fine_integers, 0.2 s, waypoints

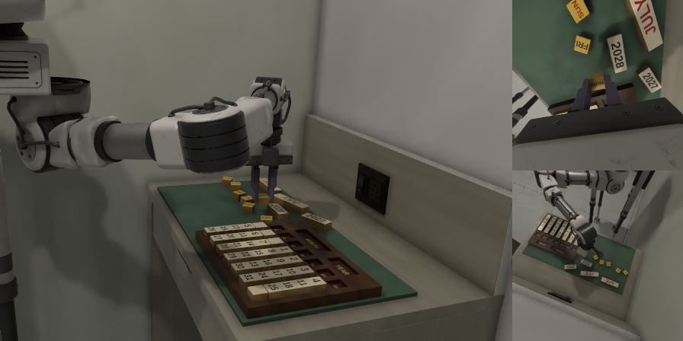R 662 13 73, 1 0 -100, 100 -10 1, 24. Camera 240 -971 437, 36 89 -28, 93 -36 5
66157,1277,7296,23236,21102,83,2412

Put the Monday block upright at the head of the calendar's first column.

66199,-1154,8097,27037,15923,72,1524
